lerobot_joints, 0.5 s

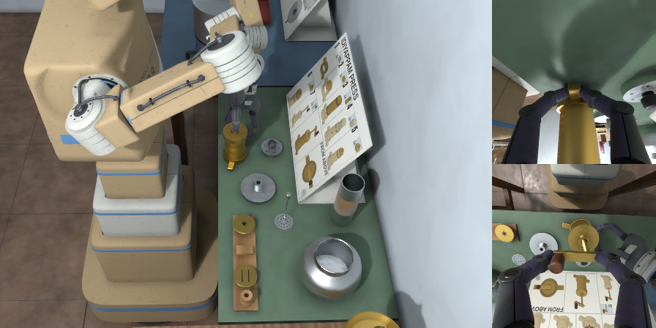R joints 117 -5 -108 104 -64 20 110, 308 -32 195, 1 0 -100, 0 100 0, 57, tips 0 -36 146, 0 38 146. L joints 85 17 -127 95 -25 7 -30, 320 43 15, -14 -50 -86, 96 -28 0, 13, tips 0 16 145, 0 -14 145. Torso joints 498. Base. Camera 277 -942 1219, 4 59 -80, 100 -3 3
{"right_j1.pos": 117.3, "right_j2.pos": -5.0, "right_j3.pos": -108.0, "right_j4.pos": 104.5, "right_j5.pos": -63.9, "right_j6.pos": 19.7, "right_j7.pos": 109.9, "right_grip.pos": 45, "right_thumb_x.pos": 0.0, "right_thumb_y.pos": -35.8, "right_thumb_z.pos": 145.7, "right_index_x.pos": 0.0, "right_index_y.pos": 37.7, "right_index_z.pos": 146.3, "left_j1.pos": 85.5, "left_j2.pos": 16.6, "left_j3.pos": -126.8, "left_j4.pos": 94.6, "left_j5.pos": -25.0, "left_j6.pos": 7.0, "left_j7.pos": -29.5, "left_grip.pos": 10, "left_thumb_x.pos": 0.0, "left_thumb_y.pos": 15.7, "left_thumb_z.pos": 145.3, "left_index_x.pos": 0.0, "left_index_y.pos": -13.7, "left_index_z.pos": 145.4, "t1.pos": 498.4, "forward.pos": 0.0, "left.pos": 0.0, "turn_left.pos": 0.0}

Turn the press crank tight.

{"right_j1.pos": 115.9, "right_j2.pos": -4.8, "right_j3.pos": -105.8, "right_j4.pos": 105.3, "right_j5.pos": -66.4, "right_j6.pos": 18.7, "right_j7.pos": 123.4, "right_grip.pos": 34, "right_thumb_x.pos": 0.0, "right_thumb_y.pos": -33.7, "right_thumb_z.pos": 145.2, "right_index_x.pos": 0.0, "right_index_y.pos": 34.3, "right_index_z.pos": 145.8, "left_j1.pos": 85.6, "left_j2.pos": 16.8, "left_j3.pos": -126.8, "left_j4.pos": 94.9, "left_j5.pos": -25.1, "left_j6.pos": 6.9, "left_j7.pos": -29.5, "left_grip.pos": 0, "left_thumb_x.pos": 0.0, "left_thumb_y.pos": 15.2, "left_thumb_z.pos": 145.0, "left_index_x.pos": 0.0, "left_index_y.pos": -11.7, "left_index_z.pos": 144.8, "t1.pos": 498.2, "forward.pos": 0.2, "left.pos": 0.1, "turn_left.pos": 0.0}
